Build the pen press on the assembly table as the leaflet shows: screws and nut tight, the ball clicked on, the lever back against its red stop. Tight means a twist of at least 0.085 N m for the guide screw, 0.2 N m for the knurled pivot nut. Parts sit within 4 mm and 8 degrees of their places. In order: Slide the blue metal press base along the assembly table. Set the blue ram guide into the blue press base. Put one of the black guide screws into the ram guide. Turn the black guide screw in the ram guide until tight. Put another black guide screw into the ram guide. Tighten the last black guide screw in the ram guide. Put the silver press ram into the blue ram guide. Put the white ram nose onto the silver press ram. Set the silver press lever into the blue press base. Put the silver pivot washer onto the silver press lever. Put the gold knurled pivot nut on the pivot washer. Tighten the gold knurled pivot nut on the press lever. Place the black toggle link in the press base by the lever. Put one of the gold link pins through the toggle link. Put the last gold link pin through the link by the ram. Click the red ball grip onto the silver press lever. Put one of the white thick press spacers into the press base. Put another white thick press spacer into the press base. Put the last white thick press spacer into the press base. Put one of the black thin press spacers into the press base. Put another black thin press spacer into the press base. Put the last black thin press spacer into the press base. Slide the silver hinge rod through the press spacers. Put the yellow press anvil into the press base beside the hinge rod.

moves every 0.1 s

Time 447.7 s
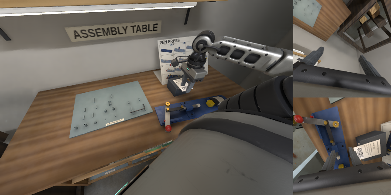C548 R546585345500600500478500598041e604535302 L374476248460588525435492425110e402475180 E461548

done
